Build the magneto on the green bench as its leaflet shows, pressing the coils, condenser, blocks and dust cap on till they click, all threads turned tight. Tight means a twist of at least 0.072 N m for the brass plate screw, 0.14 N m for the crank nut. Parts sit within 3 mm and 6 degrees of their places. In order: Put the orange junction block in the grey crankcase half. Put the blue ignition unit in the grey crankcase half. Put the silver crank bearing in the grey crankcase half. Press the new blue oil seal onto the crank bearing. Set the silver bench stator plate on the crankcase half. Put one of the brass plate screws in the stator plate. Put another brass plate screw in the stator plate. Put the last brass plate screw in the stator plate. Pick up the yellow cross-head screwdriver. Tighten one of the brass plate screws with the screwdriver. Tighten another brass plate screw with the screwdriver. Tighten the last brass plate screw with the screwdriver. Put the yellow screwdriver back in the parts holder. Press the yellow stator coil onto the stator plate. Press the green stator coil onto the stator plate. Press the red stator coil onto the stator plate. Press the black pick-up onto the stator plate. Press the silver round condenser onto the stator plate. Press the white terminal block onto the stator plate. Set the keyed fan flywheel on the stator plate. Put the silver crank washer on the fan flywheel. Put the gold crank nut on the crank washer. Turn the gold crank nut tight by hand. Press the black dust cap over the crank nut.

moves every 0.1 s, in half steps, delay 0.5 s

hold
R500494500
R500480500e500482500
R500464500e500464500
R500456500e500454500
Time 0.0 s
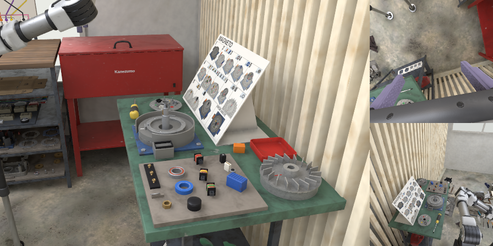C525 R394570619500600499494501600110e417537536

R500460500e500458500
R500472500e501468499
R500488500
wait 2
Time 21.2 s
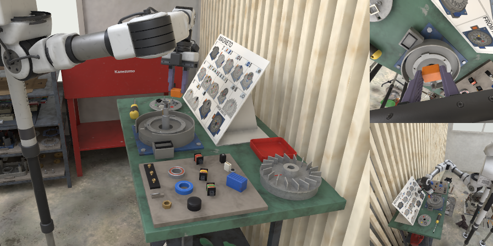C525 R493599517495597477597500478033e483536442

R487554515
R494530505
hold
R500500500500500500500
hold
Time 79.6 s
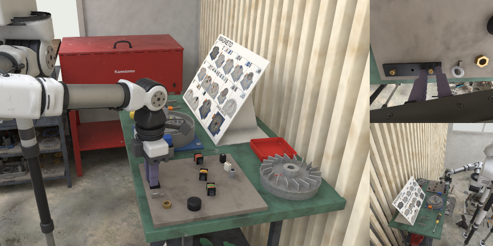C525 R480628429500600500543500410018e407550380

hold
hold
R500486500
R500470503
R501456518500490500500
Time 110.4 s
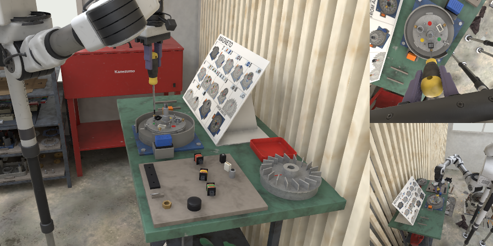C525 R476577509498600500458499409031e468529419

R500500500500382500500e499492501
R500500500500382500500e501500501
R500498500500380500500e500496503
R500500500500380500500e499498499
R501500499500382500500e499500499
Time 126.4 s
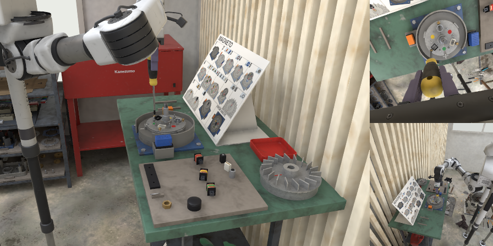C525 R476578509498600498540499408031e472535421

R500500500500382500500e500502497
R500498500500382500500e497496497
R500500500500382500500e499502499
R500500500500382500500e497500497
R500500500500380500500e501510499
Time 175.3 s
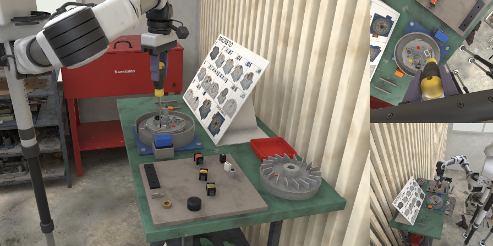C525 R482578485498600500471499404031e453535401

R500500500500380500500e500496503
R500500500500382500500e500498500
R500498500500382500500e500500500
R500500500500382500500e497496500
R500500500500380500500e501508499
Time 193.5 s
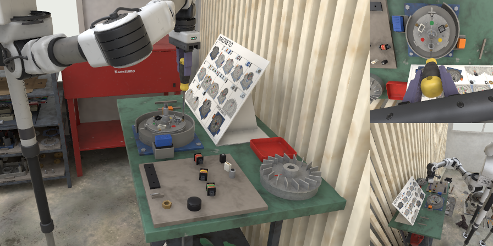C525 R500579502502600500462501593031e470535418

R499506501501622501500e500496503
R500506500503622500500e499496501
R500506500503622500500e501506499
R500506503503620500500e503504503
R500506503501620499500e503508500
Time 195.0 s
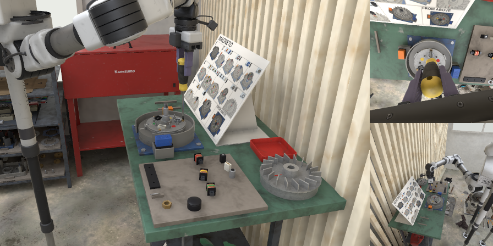C525 R499579502497600498534499406031e468527420

R501504501499614499500e502512496
R503504500500574500500e506522495
R501504499500530500500
hold
hold
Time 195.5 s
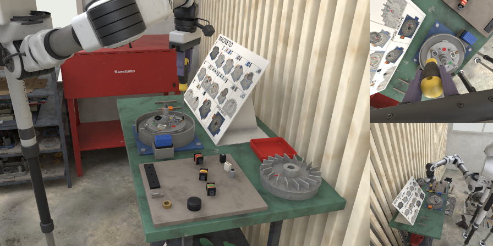C525 R499579502498600501433499425031e467527418

R501496499
R501488499500492500500
R501486499500454500500
R500492500499410499492
R500500500499386499500
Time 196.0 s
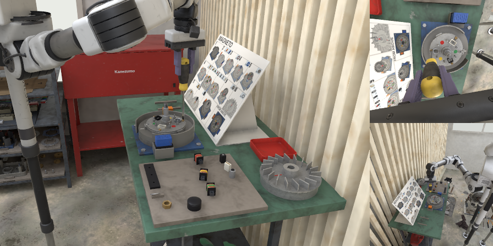C525 R499579502498600501413499451031e467529418

R500502500500382500500
R499500501500382500500e508514503
R500500500500382500500
R500498500500382500500e500494503
R500500500500382500500e501498504
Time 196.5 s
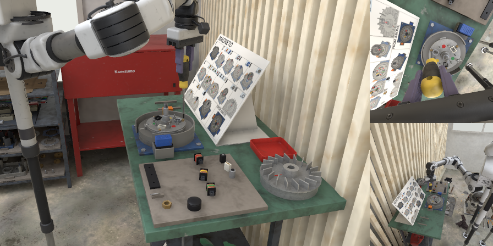C525 R500578502498600500451499413031e469533418

R500498500500382500500e496490498
R500500500500380500500e500498500
R500500500500380500500e500498500
R500500500500380500500e499498499
R500500500500382500500e500502500
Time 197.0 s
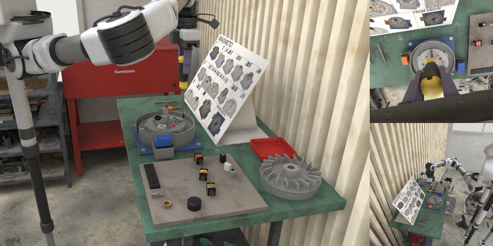C525 R500578502498600498552499415031e471535420

R500500500500382500500e497498497
R500500500500382500500
R500498500500382500500e499500499
R500500500500380500500e496498496
R500500500500380500500e496498496
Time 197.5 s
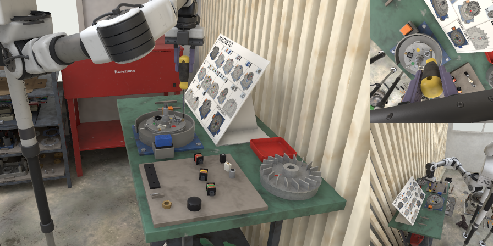C525 R500578502500600497600500505031e471535420

R500500500500382500500e496498496
R500498500500382500500
R500498500499382499500e499504496
R500502500500388500500e499504496
R500510500500428500500
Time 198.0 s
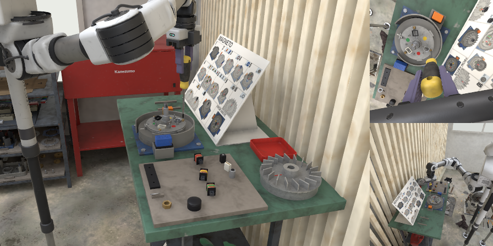C525 R500578502502600499543500590031e470535419

R500518500500480500500
R500514500500542500500
R500506500500590500500
R500506500500616500500
R500506500501620501500e491474502
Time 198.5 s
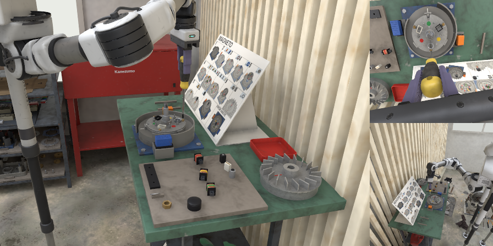C525 R500578502501600501453500588031e470537418

R500506500501620501500
R501506501501620501500
R500506503500622500500e496482504
R499506501501622499500e499494501
R500506500501622499500e503506500
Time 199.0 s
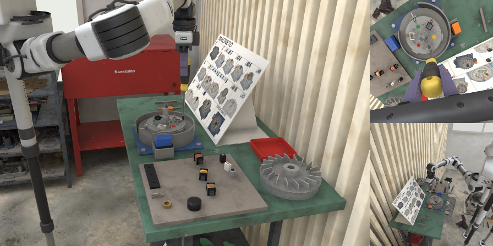C525 R500579502502600499523501597031e468531418

R501506501503620500500e501504499
R501506501503620500500e500502500
R501506501501622499500e500504497
R501506501501622499500e502510496
R501506501501620499500e500506497
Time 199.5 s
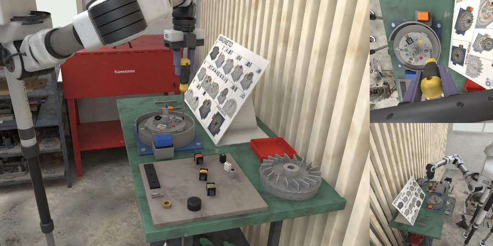C525 R500579502501600497596500527031e467527419

R501506501501620499500e494494497
R501506501501622499500e497502494
R501506501501622499500e496502493
R501506501501622499500e500510494
R501504501501620499500e496500496
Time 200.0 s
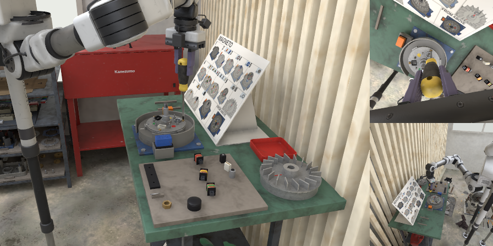C525 R500579502498600497570500428031e468527420

R503504500501620499500e499508496
R503504500500622500500e496500496
R503504500500614500500e494494497
R501504501499574499500
R500504500
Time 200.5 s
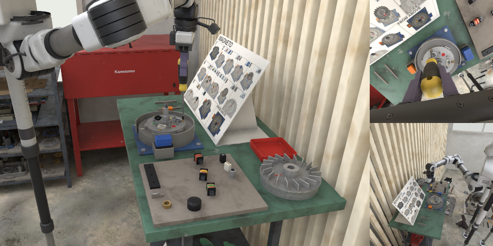C525 R499580502497600500470499404031e467527419

hold
R501504499501502499500
hold
hold
R501496501
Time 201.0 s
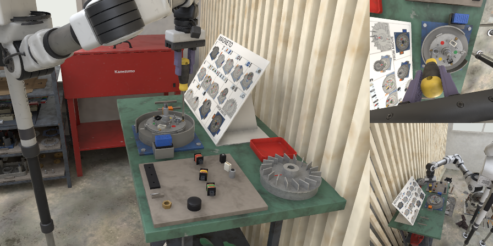C525 R500580502498600501413499450031e466525418

R501488501499494499500
R500486500499454499500
R500492500500410500500
R500500500500386500500e523548501
R500502500500382500500
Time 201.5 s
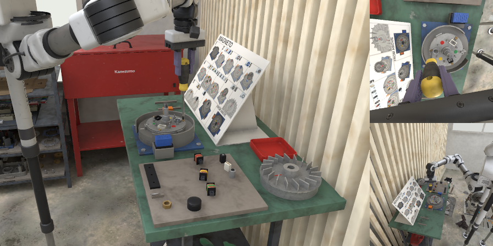C525 R500579502498600501413499450031e466526418

R500500500500382500500
R500498500500382500500e507510505
R500500500500382500500
R500500497499380499500e501500501
R500500500500380500500e500494503
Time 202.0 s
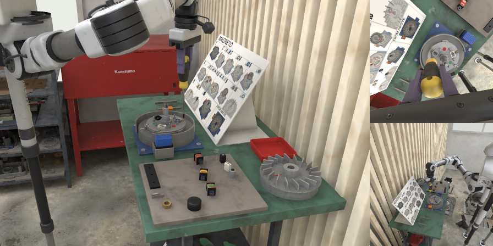C525 R500578502498600500470499405031e470533419

R500500500500382500500e500494503
R500500500500382500500e499494501
R500500500500382500500
R500500500500382500500e497496497
R500500500500380500500
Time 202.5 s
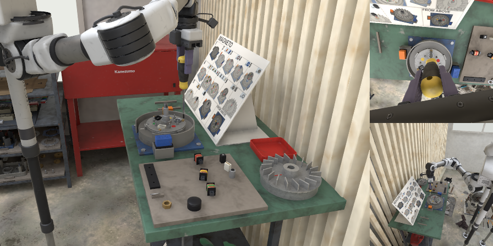C525 R500578502499600498570499428031e471535419

R500498500500380500500e494492497
R500500500500380500500e497500497
R500498500500382500500e500508497
R500500500500382500500e499504496
R500500500500382500500
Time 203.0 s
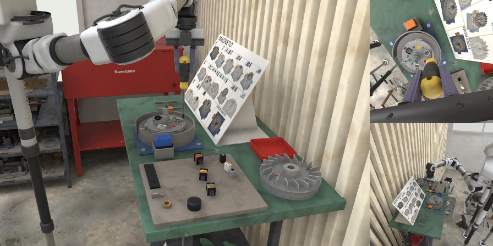C525 R500578502501600497597500526031e471535419

R500498500499382499500e497498497
R500500500500380500500e497498497
R500502500500388500500
R500510500500428500500
R500518500500480500500
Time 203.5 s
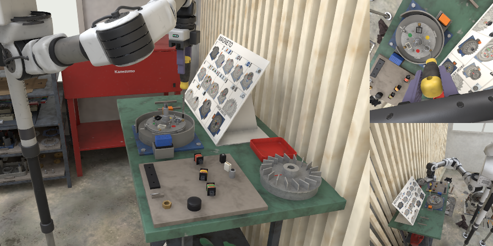C525 R500578502502600499523500597031e471536418

R500514500500544500500
R500506500500592500500
R500506500500614500500
R500506500501620501500
R500506500501620501500e491474502
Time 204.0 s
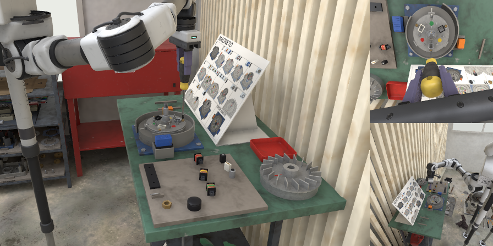C525 R500580502502600500452500588031e471539418

R500506503500620500500
R500506503500620500500
R501506501501622499500e497490503
R500506500503622500500
R501506501503622500500e501504499
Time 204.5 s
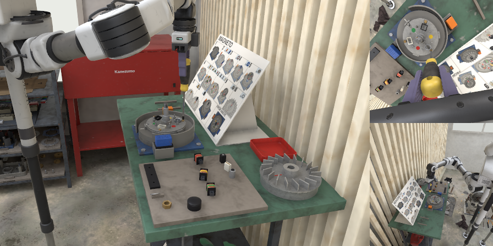C525 R500580502502600498543501590031e469531418

R501506501501620499500e501504499
R500506503501620499500e503510497
R501506501501622499500e499506496
R501506501501622499500e496498496
R501506501501620499500e497504494
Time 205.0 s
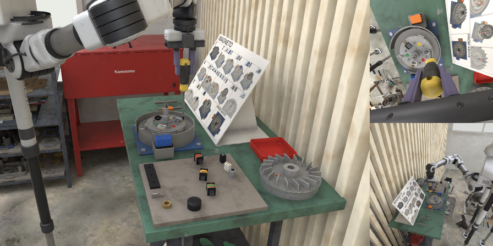C525 R500580502500600497600501505031e467526420

R501506501501620499500e497502494
R501506501501622499500e499508493
R501504501501622499500e497504494
R501504501501620499500e499510493
R503504500501620499500e495500494
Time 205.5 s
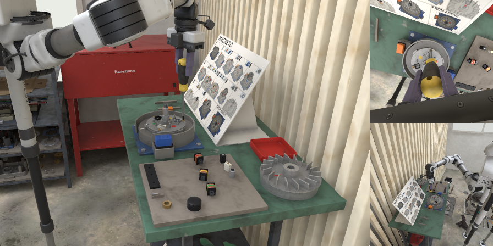C525 R499580502498600498553499415031e468527420

R503504500501622499500e493494495
R501504501499614499500e500504497
R501504501499574499500
hold
hold
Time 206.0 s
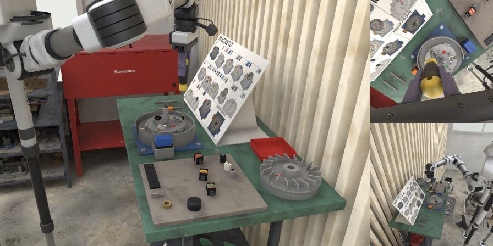C525 R499580502497600500451499413031e467527418

R501504499501502499500
hold
hold
R500496500
R500488500499494499500
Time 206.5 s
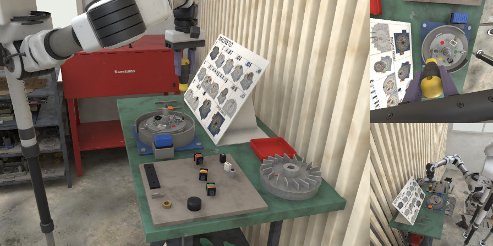C525 R500580502498600501413499450031e467527418

R500486500499454499500e510518502
R500492500500410500500
R500500500500386500500
R500502500500382500500
R499500501500382500500e510516505
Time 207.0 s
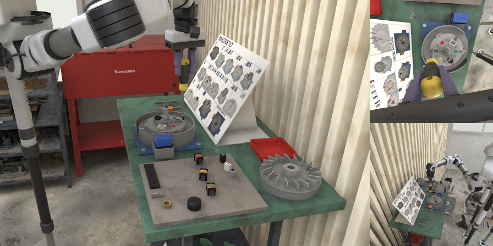C525 R500579502499600501414499449031e466527418

R500500500500382500500e504504504
R501498499499382499500e501496504
R501500499500380500500e501496504
R500500500500380500500
R500500500500382500500e500498500
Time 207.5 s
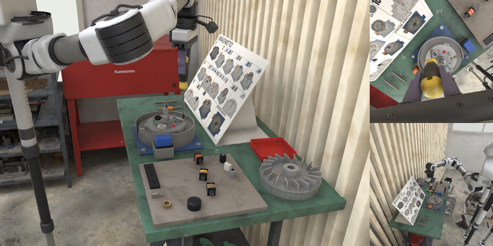C525 R500578502498600500491500400031e471536419

R500500500500382500500
R500498500500382500500e496490498
R500500500500380500500e497494500
R500498500500380500500e496492498
R500500500500382500500e497500497
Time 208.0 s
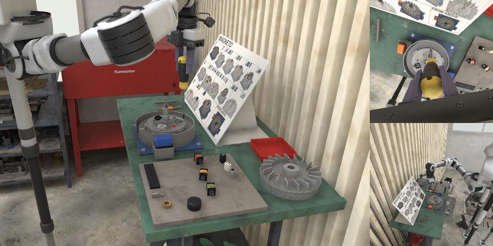C525 R500578502499600498583500444031e471536420

R500500500500382500500
R500500500500382500500e499504496
R500500500500380500500e499504496
R500498500499380499500e493492493
R500500500500382500500e497500497
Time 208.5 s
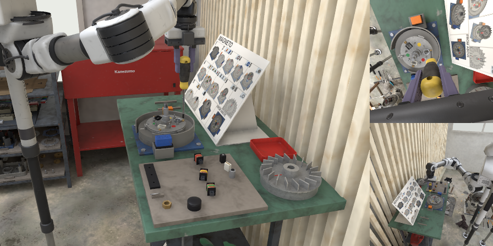C525 R500578502501600498589500546031e470535419

R500500500500382500500e501510499
R500502500500390500500e497500497
R500508500500428500500
R500516500500480500500
R500514500500542500500
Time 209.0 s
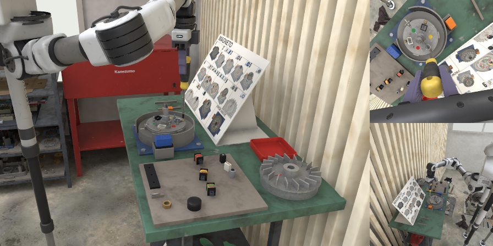C525 R500578502502600499502501600031e470535418

R499506501500590500500
R499506501500614500500e491472502
R500506500500620500500
R500506500501622501500
R501506501501622501500e496482504
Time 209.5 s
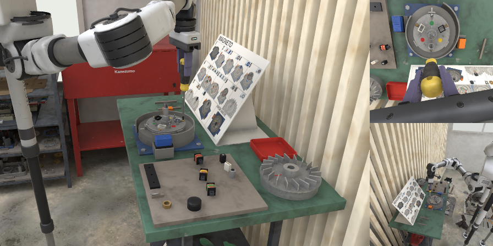C525 R500580502502600500462500593031e470536418

R501506501501620501500e500494503
R501506501503620500500e500498500
R499506501501620499500e501504499
R499506501501622499500
R501506501501622499500e501506499
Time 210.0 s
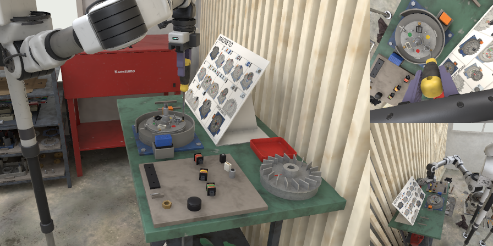C525 R500580502502600498561501579031e467527419

R501506501503622500500e500506497
R501506501501620499500e504514496
R501504501501620499500
R501504501501620499500e499504496
R501504501501622499500e497504494
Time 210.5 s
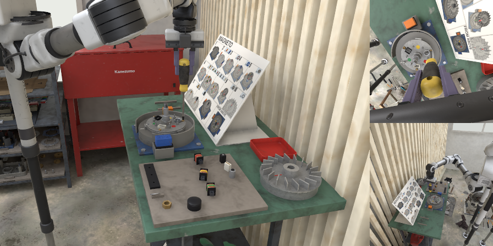C525 R500580502499600497599500484031e467526420

R501504501501622499500e500512494
R501504501501620499500e496502493
R501504501501620499500e499508493
R501504501501620499500e497502494
R503504500501620499500e495498494
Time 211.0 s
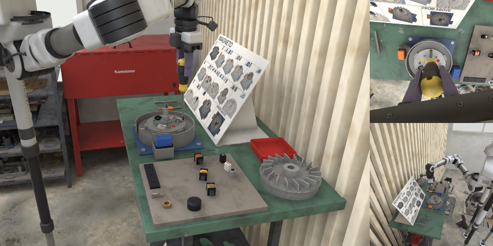C525 R499580502497600498533499406031e468527419

R503504500501614499500e495500494
R501504501499574499500
R501504501499530499500
hold
R501504499
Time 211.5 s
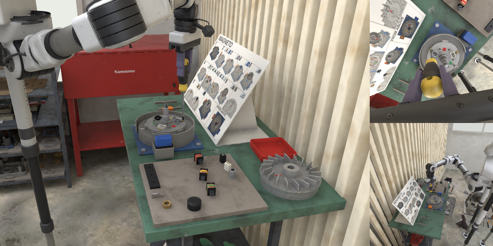C525 R500580502498600501433499425031e467527418

hold
R501496499
R501488499500492500500
R500486500500452500500
R500492500499410499500e517536501
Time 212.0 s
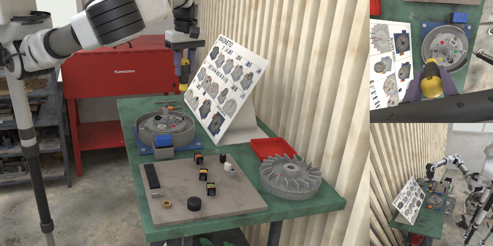C525 R500580502498600501413499451031e466526418

R500500500499386499500
R500502500500382500500
R500500500500382500500
R500498500500382500500e506508503
R500500500500382500500e501498501
